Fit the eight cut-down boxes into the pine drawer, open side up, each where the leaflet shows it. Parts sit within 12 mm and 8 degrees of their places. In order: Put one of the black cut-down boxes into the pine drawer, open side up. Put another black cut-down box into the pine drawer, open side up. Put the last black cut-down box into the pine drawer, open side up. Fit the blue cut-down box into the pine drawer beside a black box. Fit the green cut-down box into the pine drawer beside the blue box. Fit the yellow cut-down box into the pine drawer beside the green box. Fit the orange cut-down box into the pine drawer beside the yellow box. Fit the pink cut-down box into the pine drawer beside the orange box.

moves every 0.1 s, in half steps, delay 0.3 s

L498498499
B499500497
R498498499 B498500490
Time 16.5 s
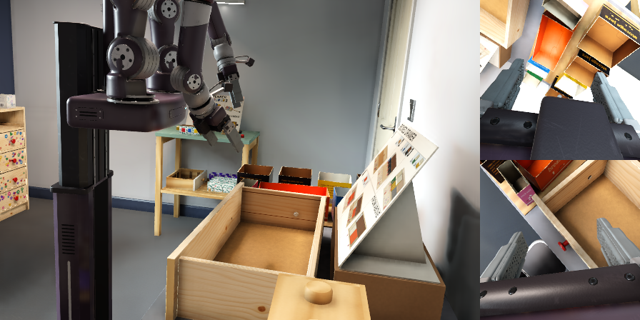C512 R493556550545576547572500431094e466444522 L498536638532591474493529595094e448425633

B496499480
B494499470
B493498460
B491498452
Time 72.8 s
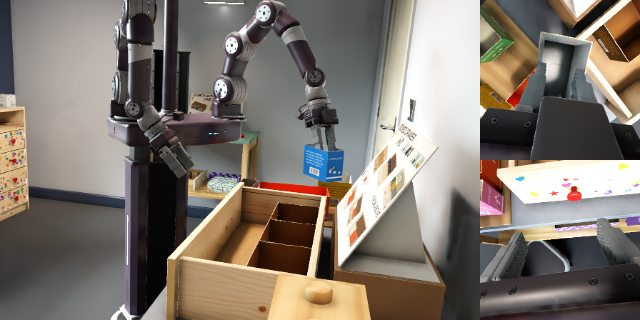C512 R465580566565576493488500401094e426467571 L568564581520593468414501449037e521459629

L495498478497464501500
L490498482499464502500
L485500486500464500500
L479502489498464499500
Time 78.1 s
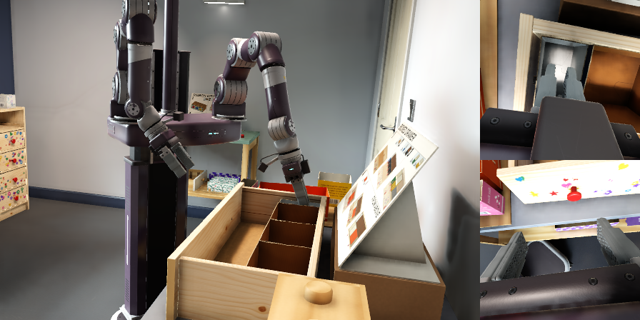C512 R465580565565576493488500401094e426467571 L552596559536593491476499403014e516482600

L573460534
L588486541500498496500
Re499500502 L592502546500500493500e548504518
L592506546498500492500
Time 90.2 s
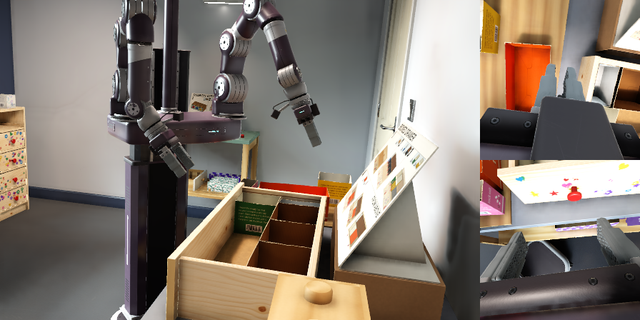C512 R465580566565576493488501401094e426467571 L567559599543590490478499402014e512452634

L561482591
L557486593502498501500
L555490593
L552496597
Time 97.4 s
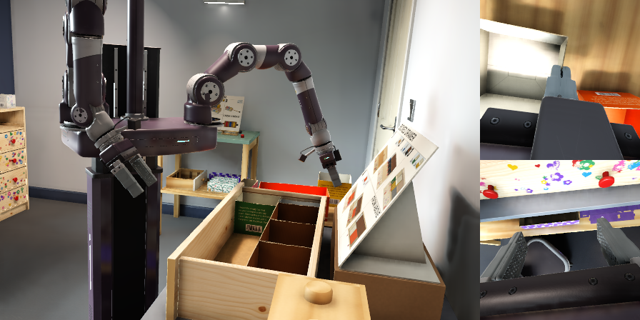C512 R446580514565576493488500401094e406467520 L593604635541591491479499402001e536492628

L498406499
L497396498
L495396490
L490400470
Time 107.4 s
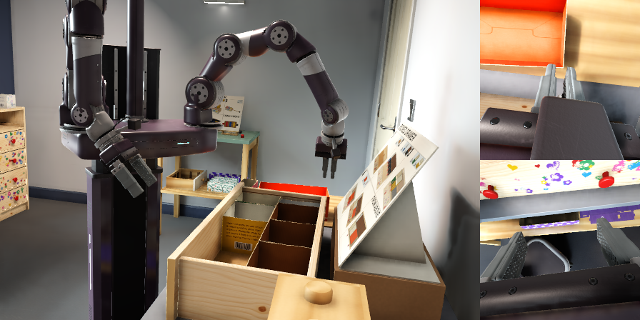C512 R446580513565576493488500401094e405467521 L577586598506593537598501482014e530480588

hold
hold
hold
hold
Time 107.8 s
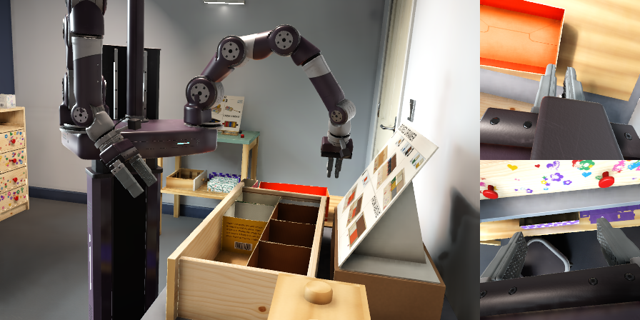C512 R446580513565576493488500401094e405467521 L579586600503593537599501488014e531481589

hold
L496498500
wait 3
L499514513501500498500
L500534531
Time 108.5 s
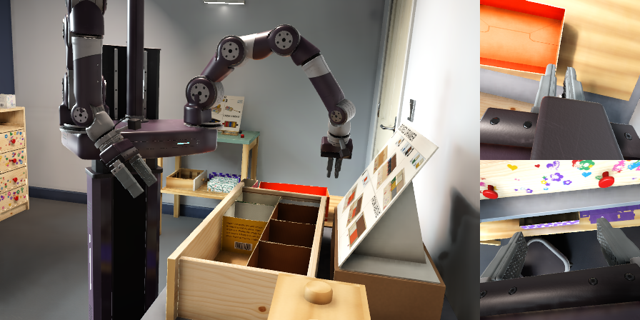C512 R446580513565576493488500401094e405467521 L579586600504593537599501488014e531481589

L501548540
L500556545501498498500
L500558538
L501552529
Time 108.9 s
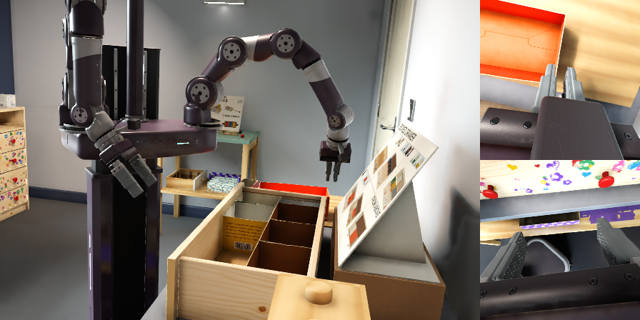C512 R446580513565576493488500401094e405467521 L579593606504593537599500488014e534486592

L499542521
L499528513
L498514506
hold
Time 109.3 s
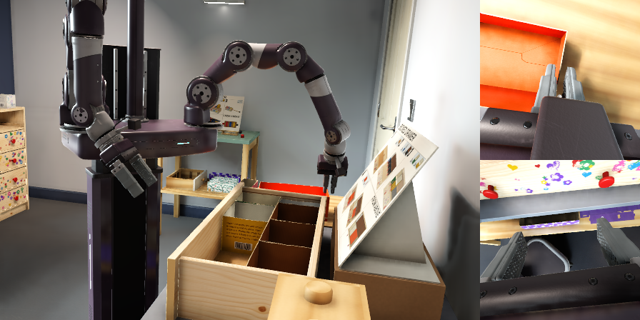C512 R446580513565576493488500401094e405467521 L579605613504593538599500489014e538494595

hold
hold
L497496501500500500486
hold
hold
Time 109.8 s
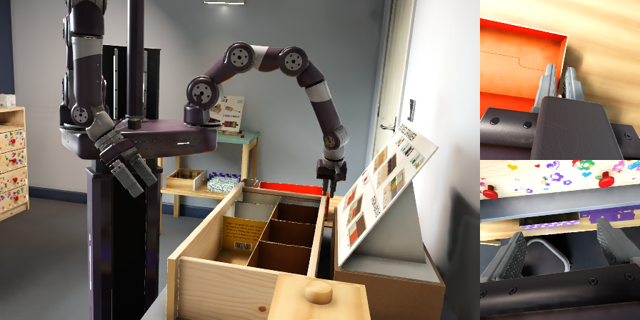C512 R446580513565576493488500401094e405467521 L580607613504593538599500489014e539496596

hold
L497486501500500500500
L497462501
L500438500
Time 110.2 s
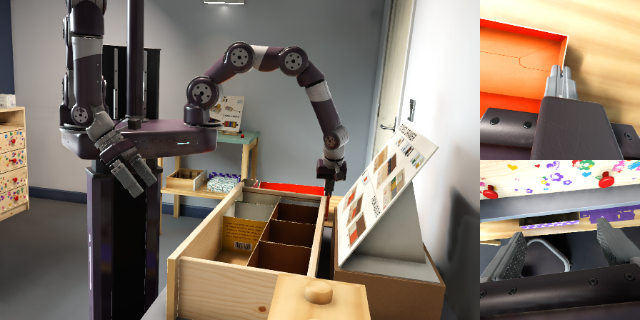C512 R446580513565576493488500401094e405467521 L579607613504593538599500489001e539496596

L498420499
L497406501
L497398501
L493396493500504500500
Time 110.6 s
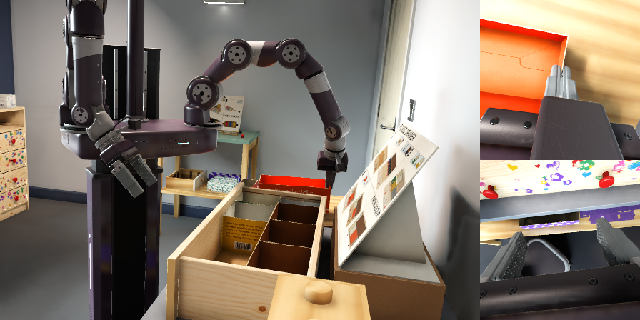C512 R446580513565576493488500401094e405467521 L580595613504593538599500489001e535487596

L482402479501512503500
L471418463501520503500
L460444447500528500500
L456468439500532500500
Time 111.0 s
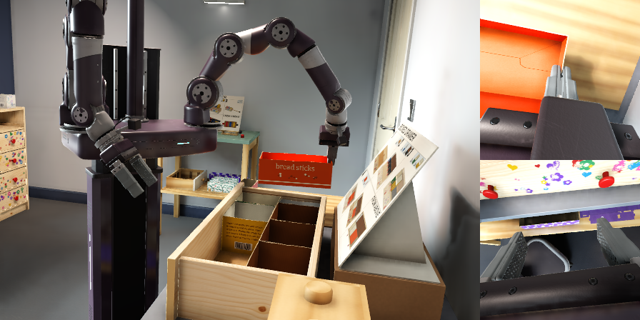C512 R446580514565576493488500401094e405467521 L579576612506593537599499486001e528476597

L455482436501534503500
L457488433501534503500
L459490429499534502500
L459490427499534502500
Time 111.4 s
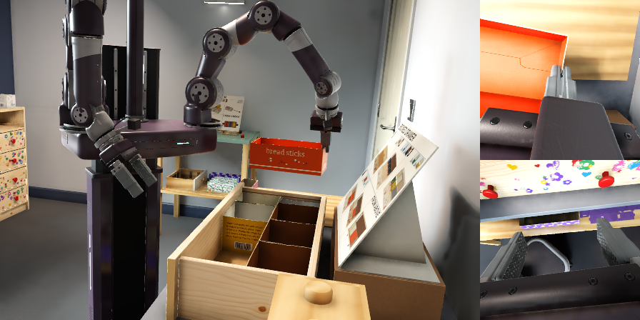C512 R445580513565576493488500401094e405467521 L570565599515592535592500462001e513464592

L460490425499534502500
L463492420499534502500
L465492417499534502500
L464494414499536502500
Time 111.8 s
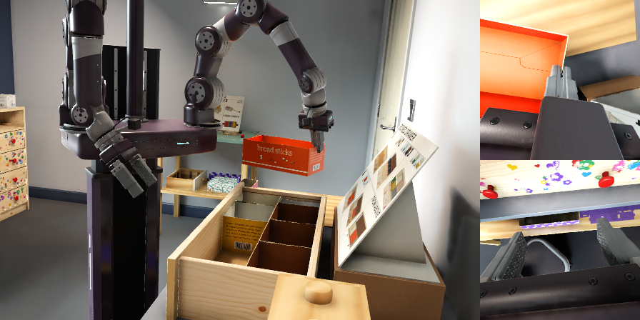C512 R445580513565576493488500401094e405467521 L561563583524592530579500439001e505460587

L467496410499536502500
L470496405499534502500
L472498402499534502500
L472500398499536502500
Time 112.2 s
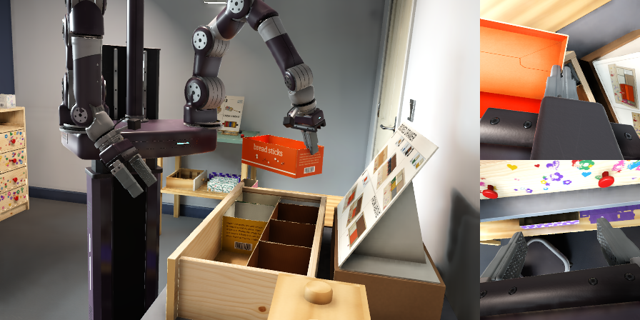C512 R445580513565576493488500401094e405467521 L554562564531592523560500420001e499459581

L474500394499536502500
L477504394497534501500
L477508394497532501500
L477510394499534502500
